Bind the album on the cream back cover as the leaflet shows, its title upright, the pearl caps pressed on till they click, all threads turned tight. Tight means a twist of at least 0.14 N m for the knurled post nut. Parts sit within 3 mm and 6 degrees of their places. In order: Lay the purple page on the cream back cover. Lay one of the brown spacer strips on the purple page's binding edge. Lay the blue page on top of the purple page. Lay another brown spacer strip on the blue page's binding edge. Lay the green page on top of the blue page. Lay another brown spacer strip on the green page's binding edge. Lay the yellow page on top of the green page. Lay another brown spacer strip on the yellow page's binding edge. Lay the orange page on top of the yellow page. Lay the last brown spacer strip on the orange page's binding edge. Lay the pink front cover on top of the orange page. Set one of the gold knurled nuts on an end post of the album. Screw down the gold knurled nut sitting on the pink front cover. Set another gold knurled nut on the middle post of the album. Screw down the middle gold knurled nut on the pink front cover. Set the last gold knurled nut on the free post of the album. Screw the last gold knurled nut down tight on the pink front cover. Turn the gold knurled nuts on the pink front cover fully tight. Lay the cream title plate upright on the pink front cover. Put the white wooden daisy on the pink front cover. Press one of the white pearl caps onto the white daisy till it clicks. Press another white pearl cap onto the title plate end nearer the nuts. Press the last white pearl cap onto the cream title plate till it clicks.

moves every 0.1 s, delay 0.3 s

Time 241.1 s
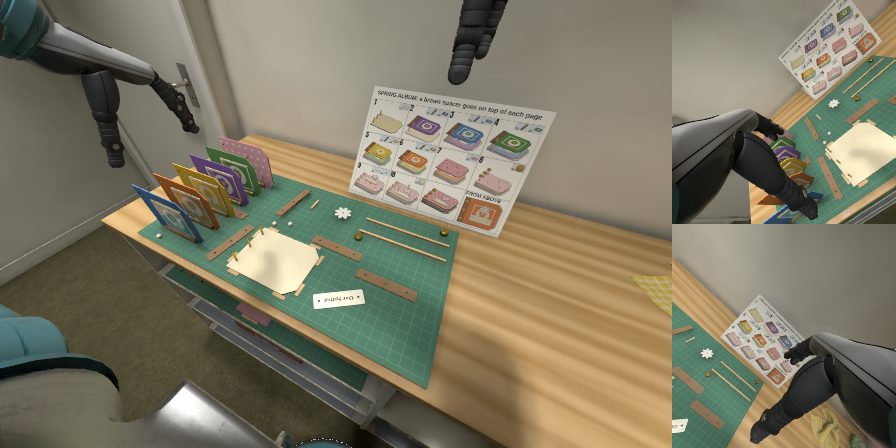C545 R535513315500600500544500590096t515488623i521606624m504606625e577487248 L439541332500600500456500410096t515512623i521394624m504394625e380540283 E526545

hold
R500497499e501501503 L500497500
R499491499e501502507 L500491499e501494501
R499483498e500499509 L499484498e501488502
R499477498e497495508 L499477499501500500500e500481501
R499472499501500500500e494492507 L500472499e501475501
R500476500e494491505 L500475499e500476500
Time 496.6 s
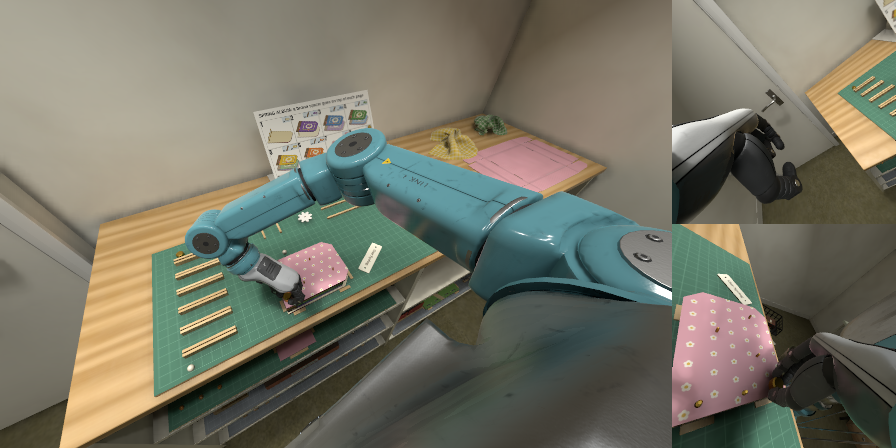C547 R476629311500600499595500468014t515531625i524559626m506560626e514555328 L375542226500600500560500420013t517473607i517433608m506456574e396534147 E463547

R500500500500546500500t502518495i498491497m500493497e524504511
R500500500500553500500t503517495m499492497
R500500500500554500500e539503515
R501500500499554500500
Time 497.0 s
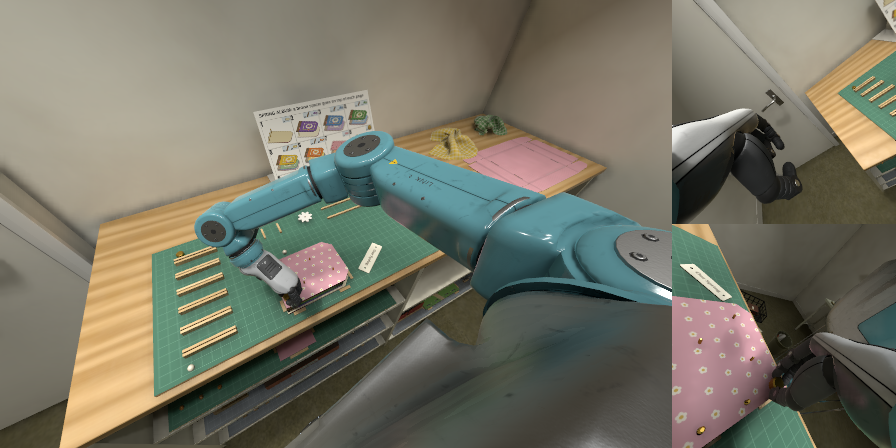C547 R477630311500600500580500439012t514532624i524558626m507559625e518557329 L375543226500600500560500420013t517473607i517433608m506456574e396534147 E463547

R501500500499554501500i498491497e548499513
R501500500500554501500
R501500500500554500500
R501500500499554501500
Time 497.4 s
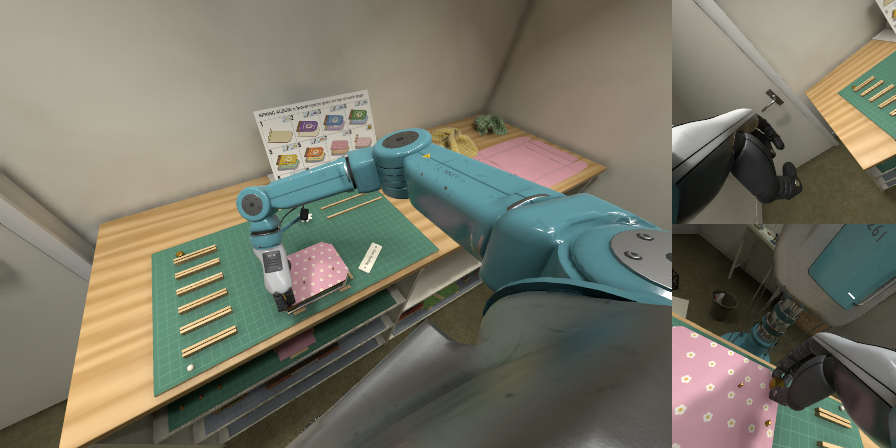C547 R477629311500600500512500401011t514532624i524558626m506558625e533558335 L375542226500600500560500420013t517473607i517433608m506456574e396534147 E463547

R501501501500552501500e536484503
R500500500500543501500
R500500500500533501500e512482502
R500500499500529501500
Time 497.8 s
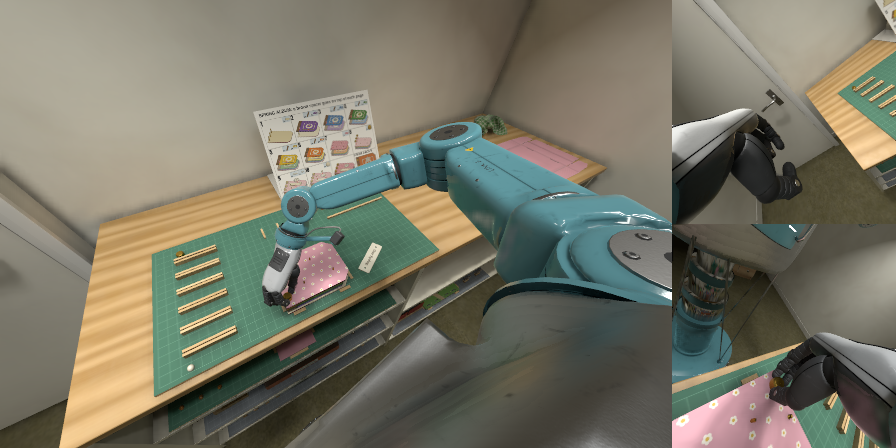C547 R477630312500600500445500416011t514533624i524559626m505558626e553557338 L375542226500600500560500420013t517473607i517433608m506456574e396534147 E463547

R501500499499529500500i498489496
R501500498499531500500
R500500499500534500500
R500500499500537500500
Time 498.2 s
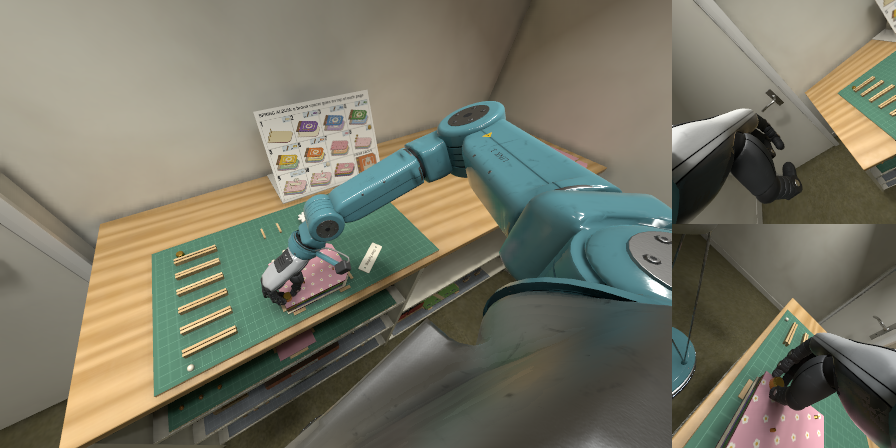C547 R477630312500600501407500462011t514533624i524559626m505558626e560550339 L375542226500600500560500420013t517473607i517433608m506456574e396534147 E463547

R500500500500543500500e501530492
R499500500500550501500
R499500500501555501500
R499500500501556500500e462535489
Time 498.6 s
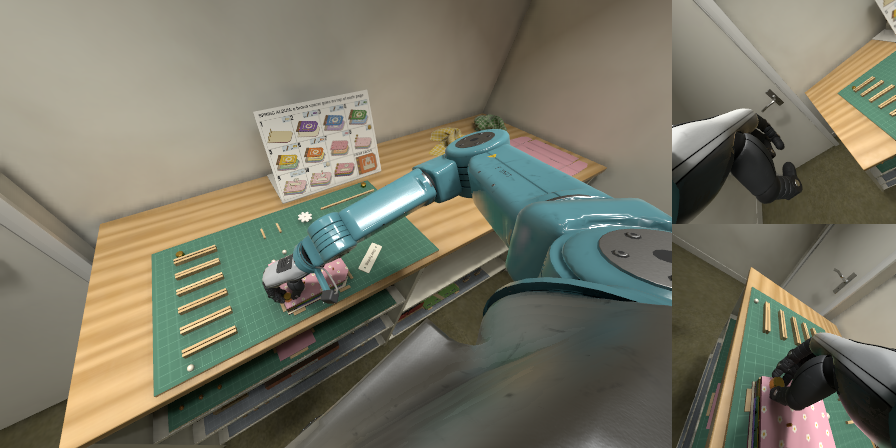C547 R477630311501600500400501505010t513533624i524558626m505558626e565559337 L375542226500600500560500420013t517473607i517433608m506456574e396534147 E463547

R499500500500555500500
R500500500500551500500
R500500500501533499500e471518487
hold
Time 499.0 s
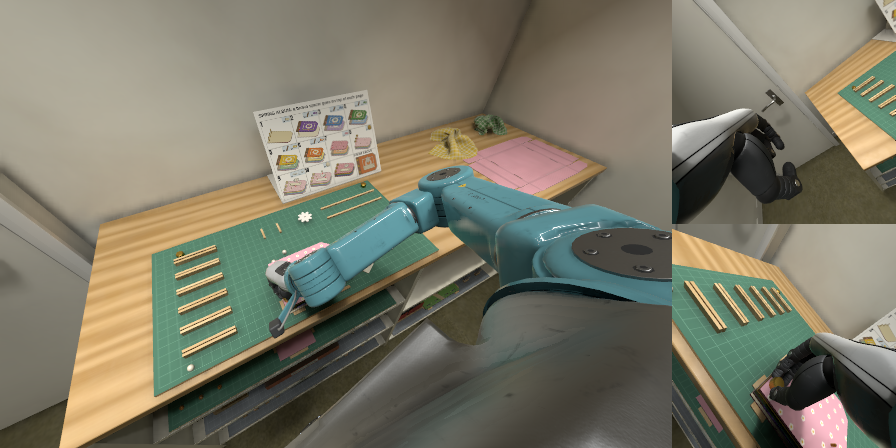C547 R476630311500600499439500579010t514533624i524558626m505558626e556573332 L375542226500600500560500420013t517473607i517433608m506456574e396534147 E463547

R500500500501502499500
Rt505516494
Rt504512496i498493497m500495497
R500499500500497500500t501504499i499497499m500498499
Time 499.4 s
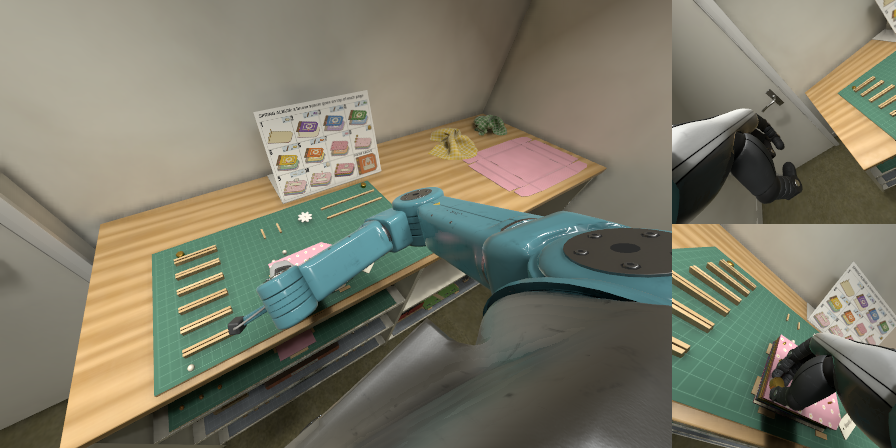C547 R476630312500600500474500596010t513533624i524558626m505558626e545581328 L375543226500600500560500420013t517473607i517433608m506456574e396534147 E463547

R500498500500491500500t499500500i500501500m500501500
R500498500500473500500t499499500i500501500m500501500
R500499500500455500500t500499500i500501500m500502500
R501499500500446500500t500498500i500502500m500502500e542466516
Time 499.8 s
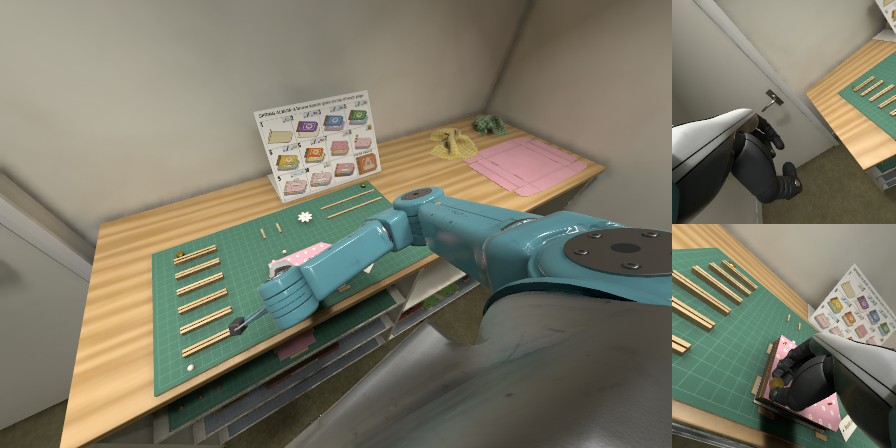C547 R476630312500600500470500596012t514532624i524559626m505559626e545581328 L375543226500600500560500420013t517473607i517433608m506456574e396534147 E463547

R501500500500444500500t500496500i500506500m500505500
R501500499499444499500t501497500i500506499
R501500499499446500500t501500500i500503500m501503500e515462510
R500499500499454501500
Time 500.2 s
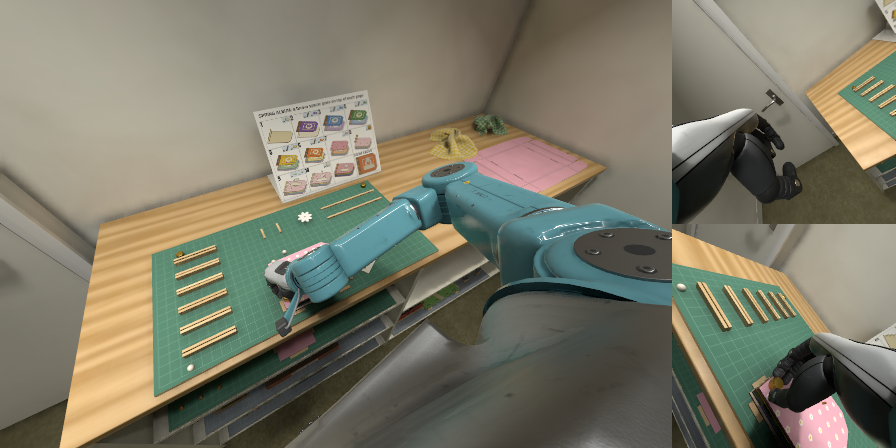C547 R476630312500600501419500558017t514529625i524562626m505561626e557572333 L375542226500600500560500420013t517473607i517433608m506456574e396534147 E463547

R499499501499464501500i500499500
R499499501499468500500e482464508
R500500501499470500500
R499500503500472500500e483484503
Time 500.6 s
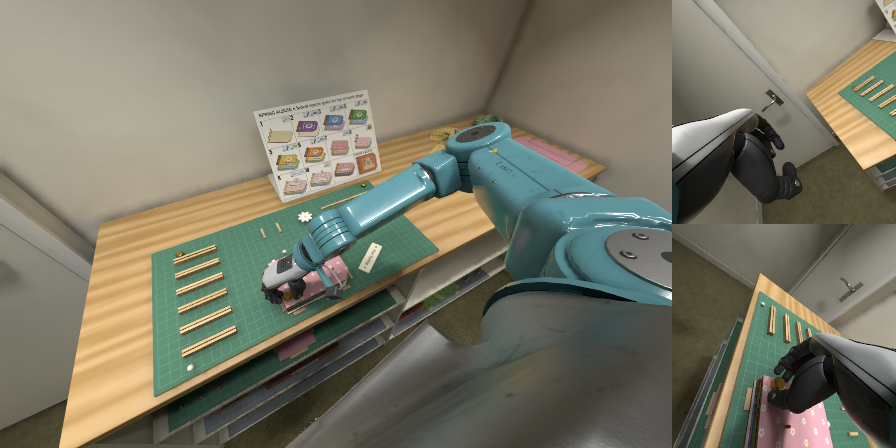C547 R477629311500600501401500490022t514528625i524566626m506565626e565557337 L375542226500600500560500420013t517473607i517433608m506456574e396534147 E463547

R499500502501473500500e493507500
R500499499500473500500e498522498
R501500499500468500500t501500500
R501501500500457500500
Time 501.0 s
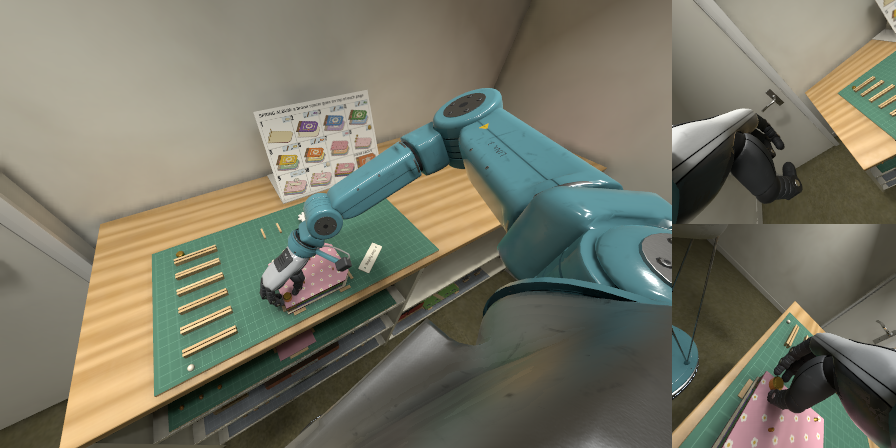C547 R477630312500600500411500454022t514528625i524565626m506565626e557546340 L375542226500600500560500420013t517473607i517433608m506456574e396534147 E463547

R499500500500448500500
R499500499500445500500
R500500499500444499500
R500500500501444499500e449500489
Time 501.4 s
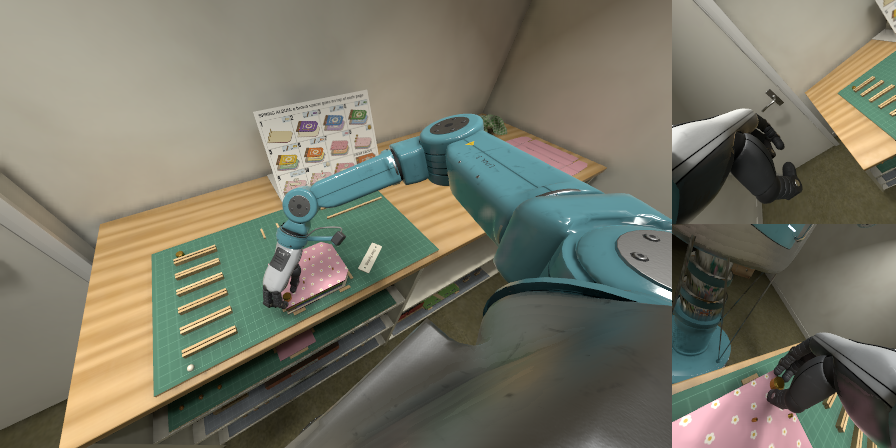C547 R477629312499600500453500412022t515528625i524565626m506565626e553554339 L375542226500600500560500420013t517473607i517433608m506456574e396534147 E463547

R500500500501444500500
R500500501501444500500e455495485
R500501501502444499500
R500500501502444500500e466492485
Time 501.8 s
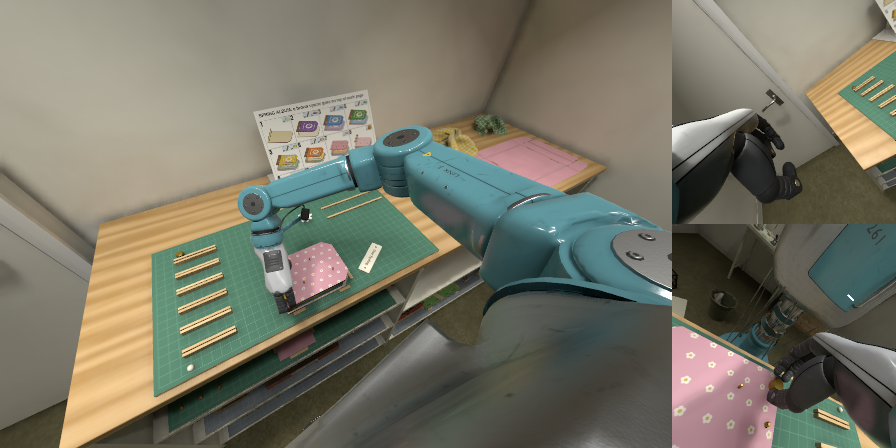C547 R477629311499600499532499405022t515528625i524565626m506565626e533557336 L375542226500600500560500420013t517473607i517433608m506456574e396534147 E463547

R500500501502453500500
R500500501502474500500
hold
R500501501501499500500
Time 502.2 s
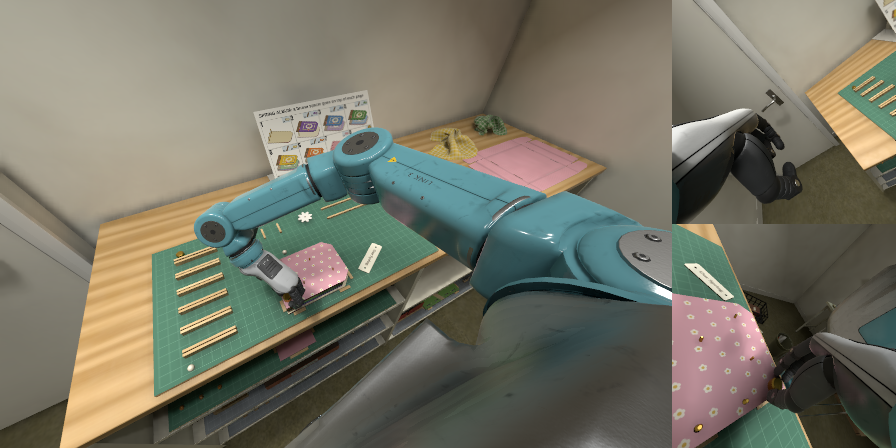C547 R477629311500600498591499458022t515528625i524565626m506565626e517556330 L375543226500600500560500420013t517473607i517433608m506456574e396534147 E463547

hold
Rt500505500i500495500m500495500
R500500500500501500500i500494500m500494500
R500500500500502500500t500501500i500494500m500494500
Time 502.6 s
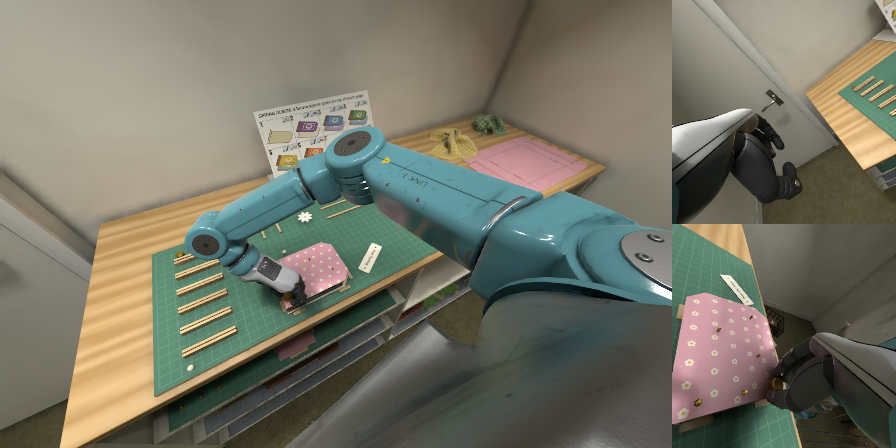C547 R477630311500600500596500471022t515528625i524565626m506565626e514555328 L375543226500600500560500420013t517473607i517433608m506456574e396534146 E463547

R500501500500503500500i500494500m500494500
R500501500500505500500t500504499i499498499m500498499
R500500500500509500500t501511497i499497498m500497497
R500500500500518500500t501517495i498494497m500494496
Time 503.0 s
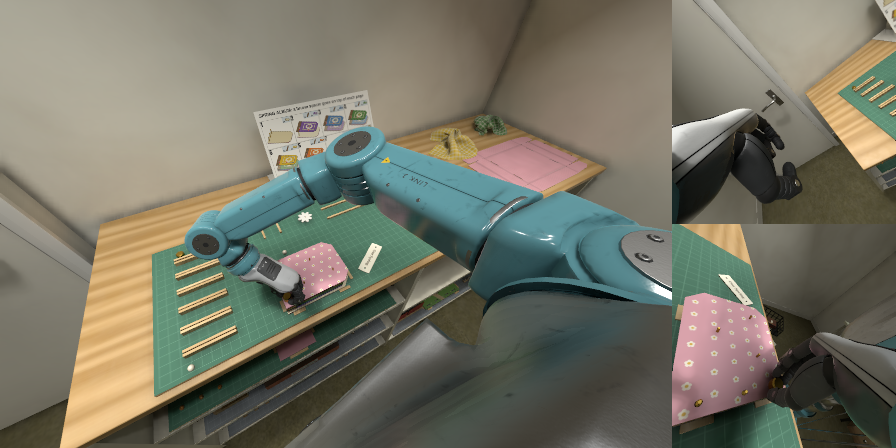C547 R477630311500600500595500469015t515530625i524560626m506560626e514555328 L375543226500600500560500420013t517473607i517433608m506456574e396534147 E463547

R500500500499535500500t502518494i499492497m499492496e517503509
R500500500500548500500t502517495
R500500501500554500500
R500500500499554500500e541503514
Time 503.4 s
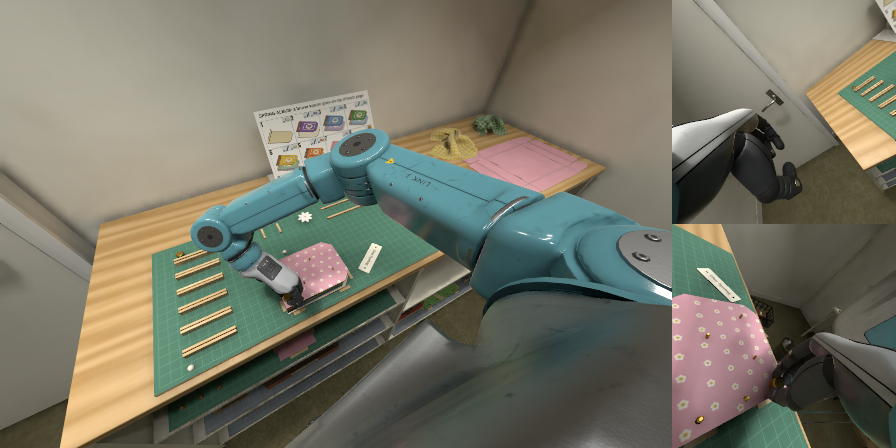C547 R477630311500600500590500456013t515532624i524559625m507559625e516556329 L375543226500600500560500420013t517473607i517433608m506456574e396534147 E463547

R500500500499554500500
R500500500500554500500e548498512
R500500500500554501500t502511497i498494498m500494498
R500500500500554501500t502512496e547493506
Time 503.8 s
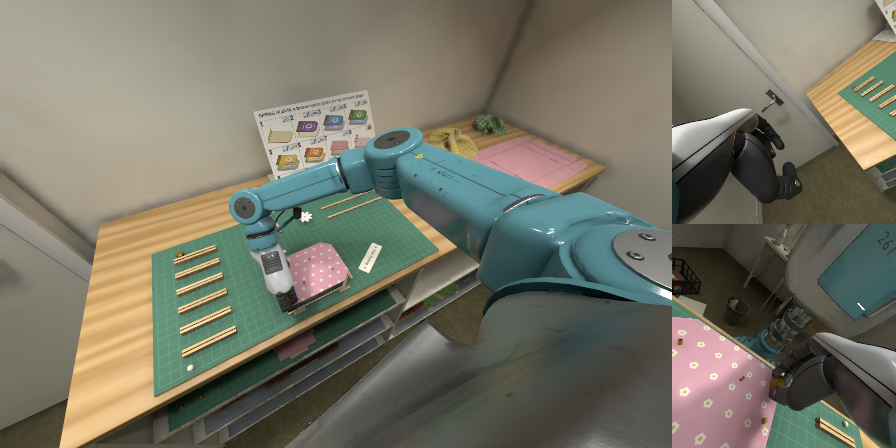C547 R476630311500600500526500403011t515533624i525558625m506559625e529558334 L375542226500600500560500420013t517473607i517433608m506456574e396534147 E463547

R500500501500553500500t502514496i498493498m500493497
R500500501500549500500t502515495i498492497m500492496e530482503
R500500500499540501500
R500500500499531501500e509481502
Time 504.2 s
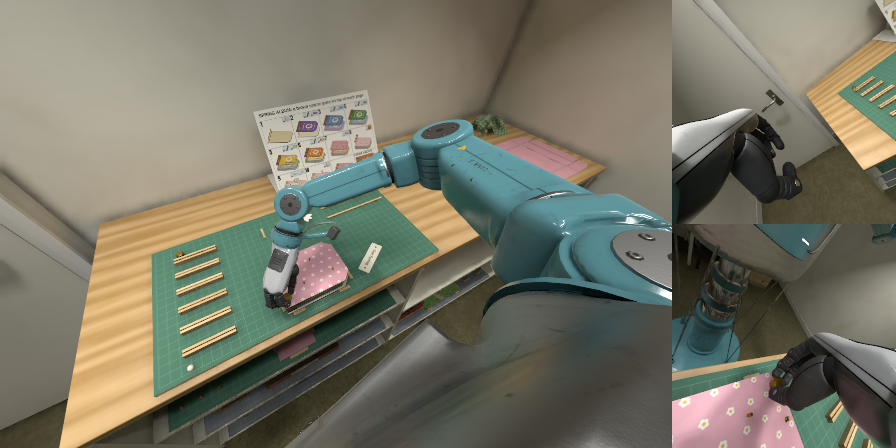C547 R476630311500600501449501414011t515533624i525559625m506559625e549556338 L375542226500600500560500420013t517473607i517433608m506456574e396534147 E463547

R500500500500527500500m500492497
R500500499500527500500
R501500498499531500500
R500500499499534500500
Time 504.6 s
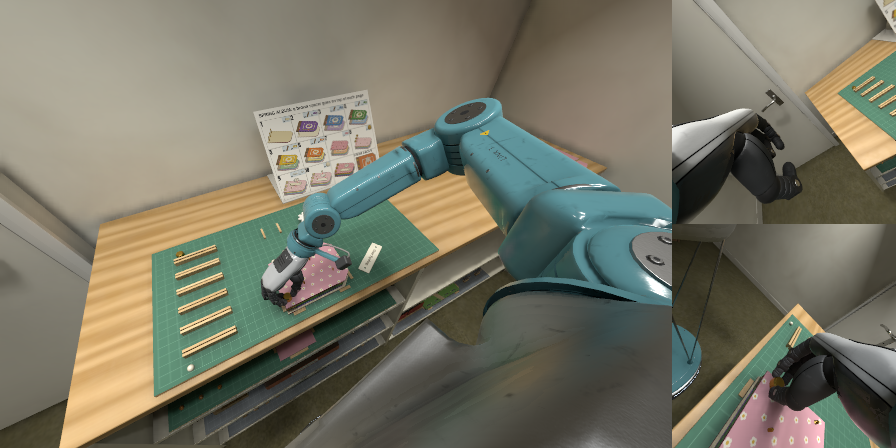C547 R477630312500600500411500454011t515533624i524559625m506559625e558549339 L375542226500600500560500420013t517473607i517433608m506456574e396534147 E463547

R500500500500537500500
R500500501501545500500e500533492
R499500501500552500500
R499500501500555501500
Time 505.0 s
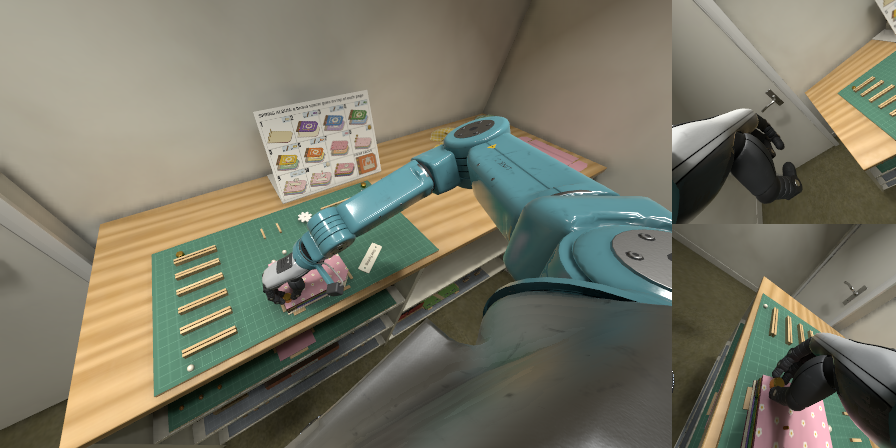C547 R477630311500600499400500492011t515533624i524558625m507560626e564555338 L375542226500600500560500420013t517473607i517433608m506456574e396534147 E463547

R500500501500555500500e462534488
R500500501501555500500
R500500500501550499500e457529483
R501500499500531499500
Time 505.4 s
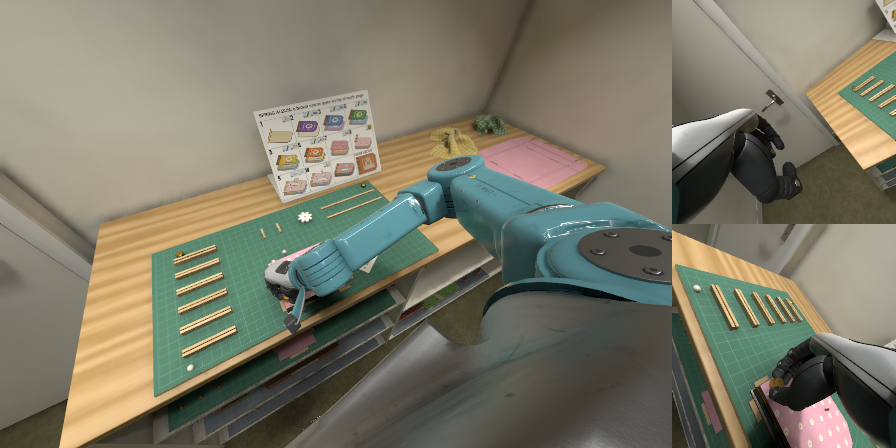C547 R476630311500600499419500559011t515533624i524558625m507559626e559569334 L375542226500600500560500420013t517473607i517433608m506456574e396534147 E463547

R501500500500512499500t504515495
hold
hold
R500499500500497499500t501509498i498495499m500495498
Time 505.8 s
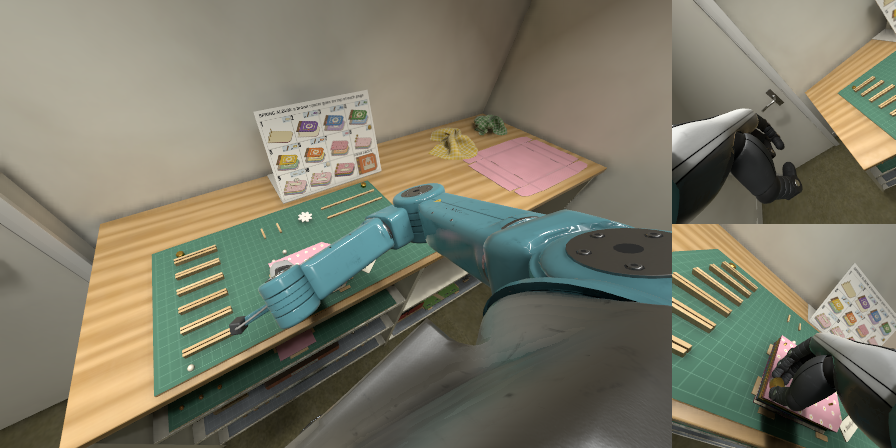C547 R477630311499600500473500596011t515533624i524559625m507559626e545580328 L375542226500600500560500420013t517473607i517433608m506456574e396534147 E463547

R500499500500491499500t500503499i500498499m500499499
R500499500500473500500t499499500i500500499m500501500
R500499500500455500500t500499500i500501500m500502500e537472516
R500499500500446500500t500499500i500502500m500502500
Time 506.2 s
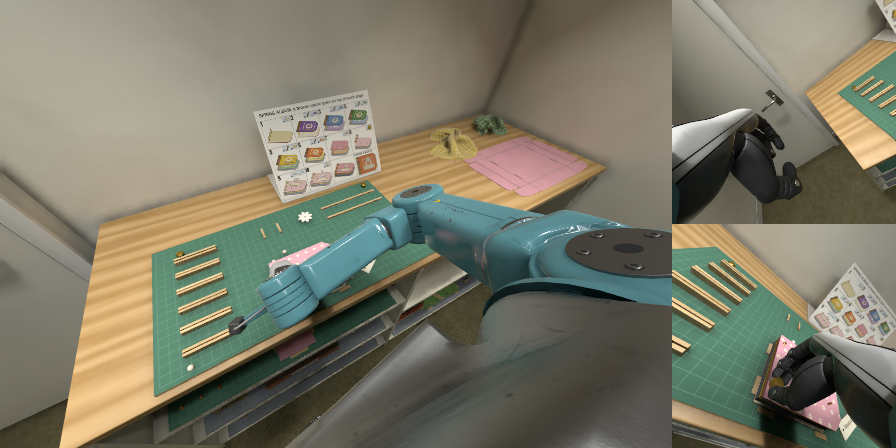C547 R477630312500600500471500596012t516532624i524559625m507559626e544580328 L375542226500600500560500420013t517473607i517433608m506456574e396534147 E463547

R501499499500444500500t500498500i500502500m500502500e539464513
R501500499499444500500t500497500i500502500m500502500
R501500500499445500500t500499500i500502500m500502500
R500499500499454501500e502465508
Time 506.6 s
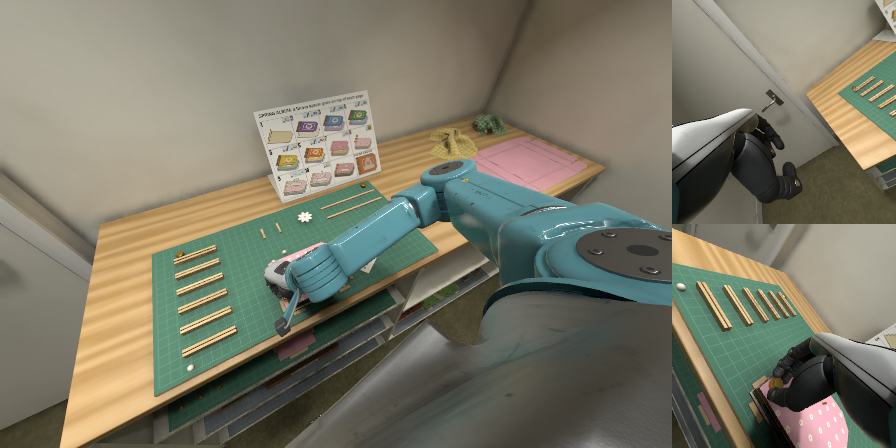C547 R476630312501600500419500559016t516530625i525561625m507562626e557571334 L375543226500600500560500420013t517473607i517433608m506456574e396534147 E463547

R500499500499464501500
R499500500499469500500
R499500502499470500500i500501500m500501500
R499500503500472500500e483484503
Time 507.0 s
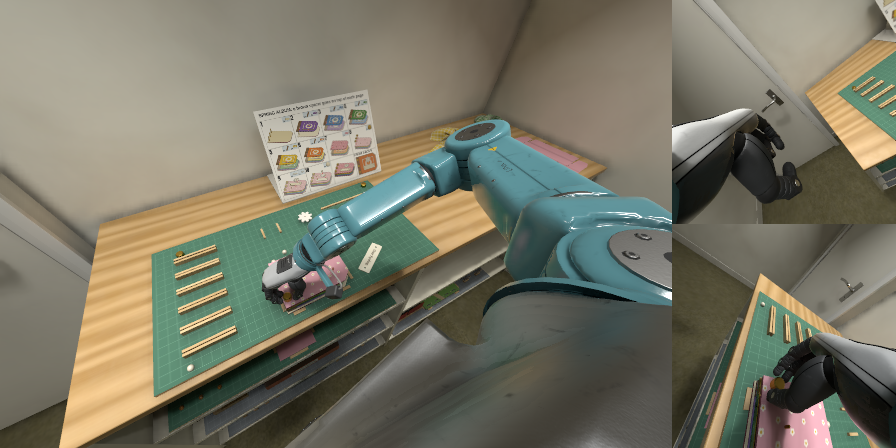C547 R477629311500600500401500490020t516529624i525563625m507564626e564556338 L375542226500600500560500420013t517473607i517433608m506456574e396534147 E463547

R499500502501474500500t499500500i499501500e494507500
R501500499500474500500e499522498
R501500499500470500500e496526497
R500500500500459500500
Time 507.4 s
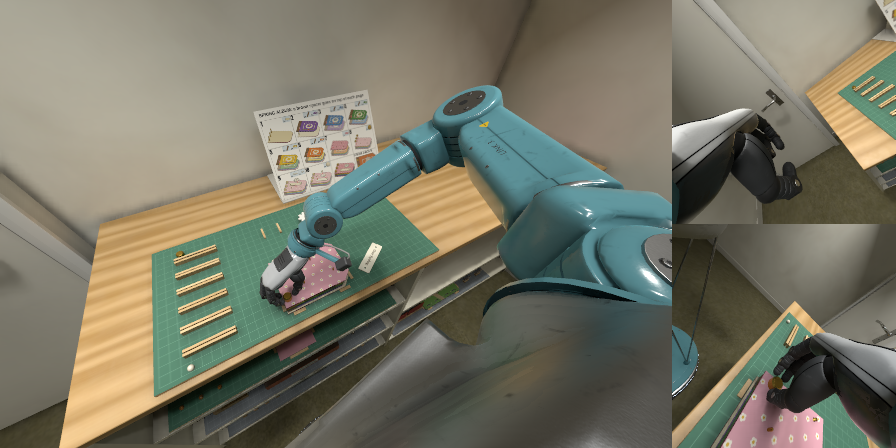C547 R477629312500600500414500450021t516529624i525564625m507565626e557545340 L375542226500600500560500420013t517473607i517433608m506456574e396534147 E463547

R500500500500449500500
R499500499500444500500
R499500499500444499500
R500500500501444499500e448500489
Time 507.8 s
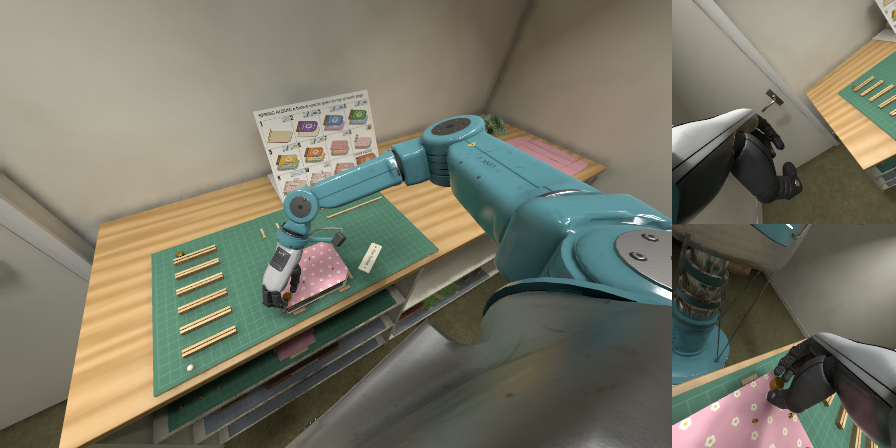C547 R477629312499600500450500413021t515529625i524565625m507565626e553554339 L375542226500600500560500420013t517473607i517433608m506456574e396534147 E463547

R500500500501444500500
R500500500501444500500e455494486
R500501501502444499500e458490485
R500501502502444500500
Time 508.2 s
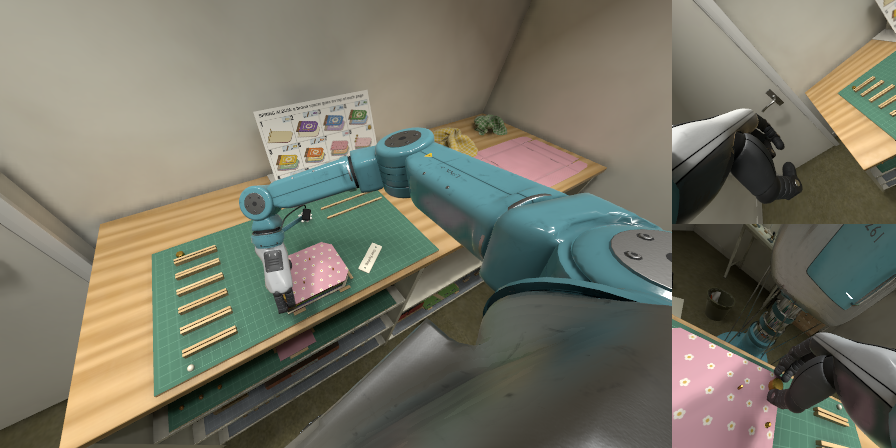C547 R476629311499600499530499405021t515529625i524565625m507565626e534558336 L375542226500600500560500420013t517473607i517433608m506456574e396534147 E463547

R500500501502451500500e474490488
R500500501502471500500
hold
hold
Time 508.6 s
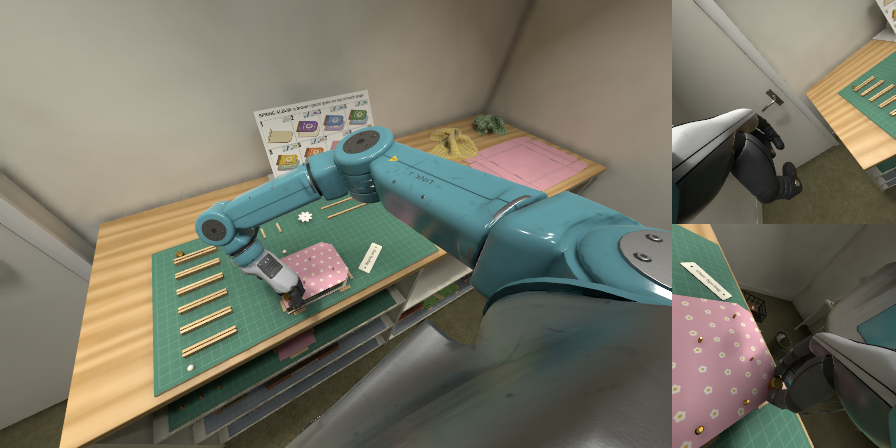C547 R477629311500600498590499456022t515528625i524565625m507565626e518555330 L375542226500600500560500420013t517473607i517433608m506456574e396534147 E463547

R500500500
Rt500505500i500497501m500495500
Rt500506500i500496501m500494500
R500501500500502500500t500506500i500495500m500494500
Rt500500499i500493499m500494499
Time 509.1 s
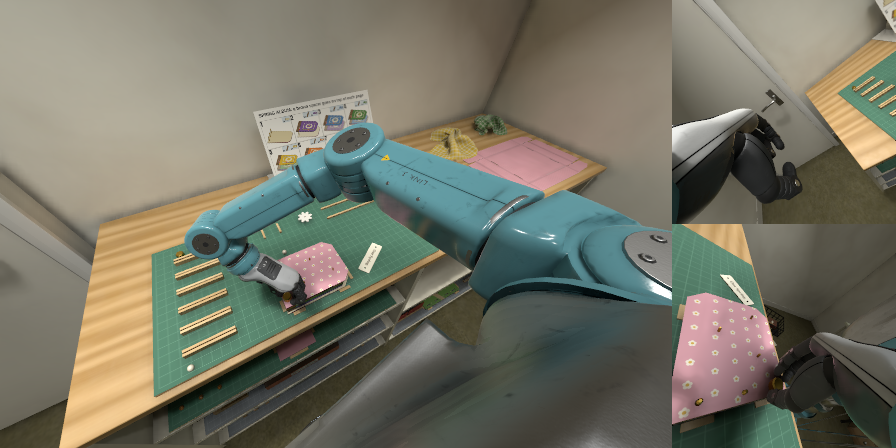C547 R477629312500600499596500471022t515528625i524565625m507565626e514553328 L375542226500600500560500420013t517473607i517433608m506456574e396534147 E463547

R501501500500504499500t500502499i500496499m500498499
R500501500500508500500t501510498i499496499m500496498
R500500501500517500500t502517495i499495498m499495497
R500500500500534500500t502520494i498493498m499493497
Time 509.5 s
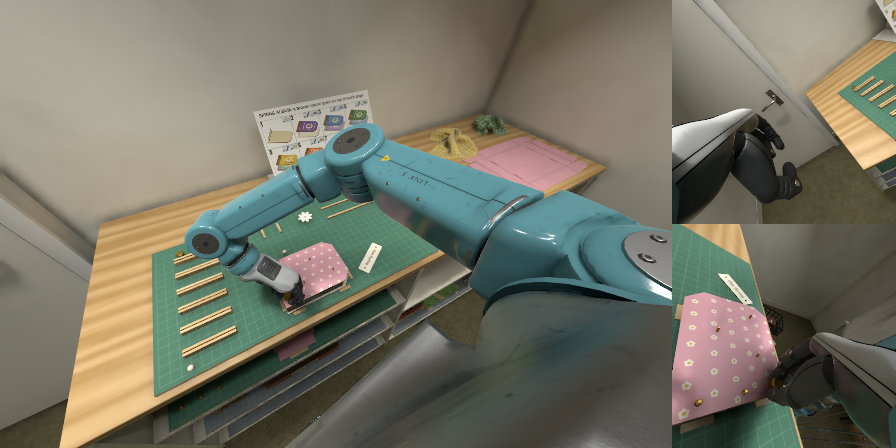C547 R476629311500600500595500469014t515531625i524561626m507560626e514553328 L375542226500600500560500420013t517473607i517433608m506456574e396534147 E463547

R500501500500548500500i498493497e526505512
R501501500499553500500i498492497m500492496
R501500500499554500500t503517495e540502515
R500500500500554500500
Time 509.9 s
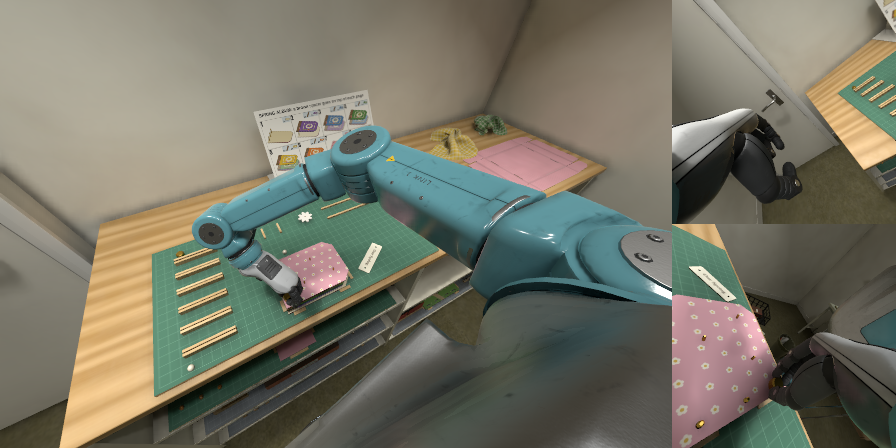C547 R477629311500600500583500444011t515533624i524559626m506559625e518555330 L375542226500600500560500420013t517473607i517433608m506456574e396534147 E463547

R501501500500554501500
R501501500500555501500e550497510
R501500500500554501500
R501500500500553501500
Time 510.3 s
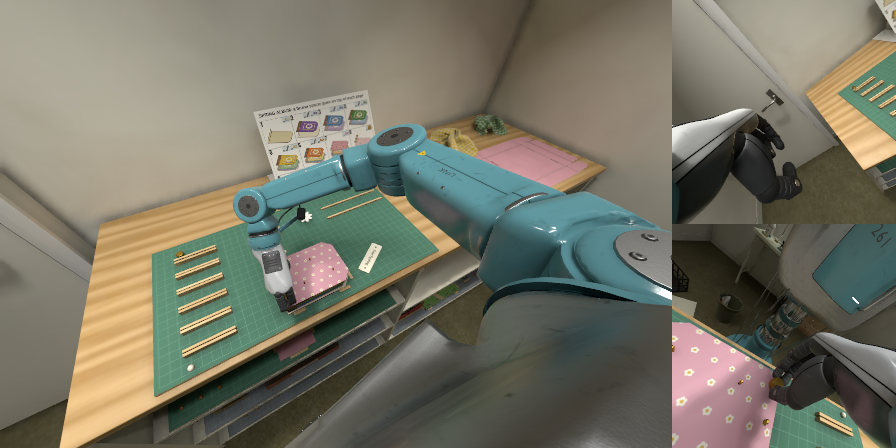C547 R476630311501600500518500402011t515533625i524559625m506559625e533556336 L375543226500600500560500420013t517473607i517433608m506456574e396534147 E463547

R500501501500550501500e530481503
R500501500499541501500
R501500500499533501500
R501500499499529500500e511499499
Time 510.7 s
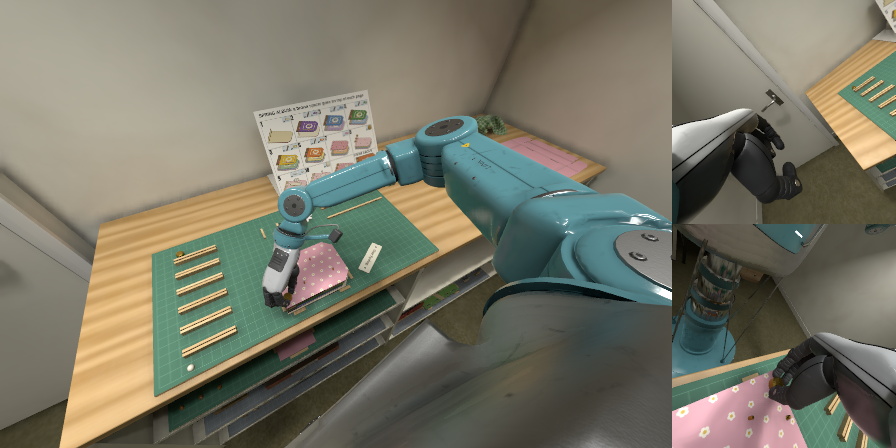C547 R477630312500600501442501418011t515533625i524559626m507559625e553554339 L375542226500600500560500420013t517473607i517433608m506456574e396534147 E463547

R501501498499529500500
R500501498499532500500
R500500499500534500500
R500501499500537500500
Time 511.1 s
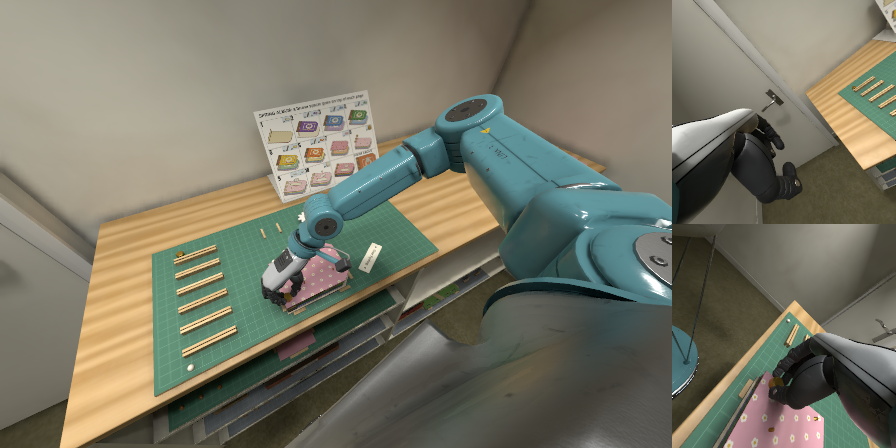C547 R477630312500600500409500459011t515533625i524560626m507559625e559548339 L375543226500600500560500420013t517473607i517433608m506456574e396534147 E463547

R500501499500545500500
R499500500500552500500e485536491
R499500500501555501500
R499501500501555500500e461534488
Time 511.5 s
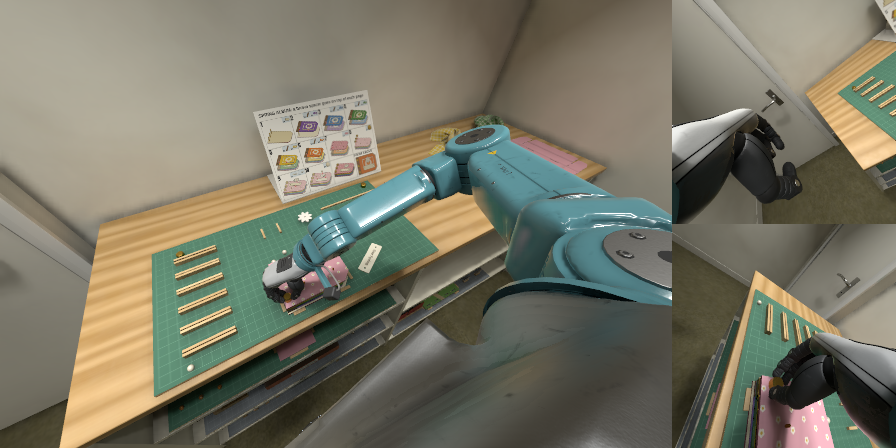C547 R477630311500600500400501507011t515533625i524559626m507559625e565559337 L375543226500600500560500420013t517473607i517433608m506456574e396534147 E463547

R499501500500555500500
R500500500501549500500
R500500500501529499500
hold
